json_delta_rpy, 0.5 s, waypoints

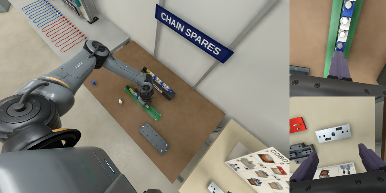R 340 -485 186, 0 0 -100, 0 100 0, 94. L 392 240 68, -1 0 -100, 100 2 -1, 0. Base. Head 47 69. Camera 198 41 921, 25 27 -93, 73 -68 0

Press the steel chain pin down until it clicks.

{"right": {"position": {"x": -0.3, "y": -0.7, "z": 0.1}}, "left": {"position": {"x": -1.7, "y": 0.7, "z": 7.3}, "rotation": {"roll": -0.1, "pitch": -0.4, "yaw": 1.0}, "grip": 0.40}, "base": {"forward": 0.1, "left": -0.1, "turn_left": 0.0}}
